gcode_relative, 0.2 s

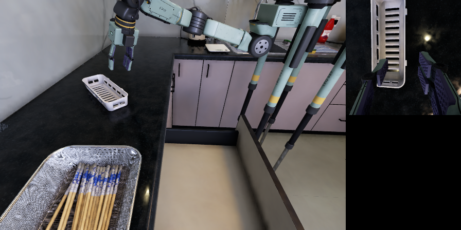R 862 311 973, 33 -13 -93, -71 -68 -16, 52. Camera 628 927 1198, 3 -80 -60, -100 -5 1

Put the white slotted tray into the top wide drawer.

G91 G1 X4.0 Y-3.8 Z-10.1 A0.0 B0.0 C0.0 S40.2
